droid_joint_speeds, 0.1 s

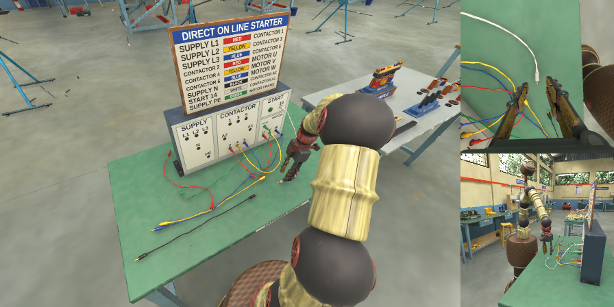R joints 42 10 34 89 10 53 -129, 452 -328 71, 3 17 -99, -98 18 0, 42. Torso joints 170. Base. Head -25 46. Camera 48 154 803, 63 -30 -72, -43 -90 0

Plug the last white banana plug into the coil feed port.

[0.05, 0.14, 0.07, -0.05, 0.01, -0.18, -0.05, 0.84, 0.000, 0.000, 0.000, 0.00, 0.00, 0.00]
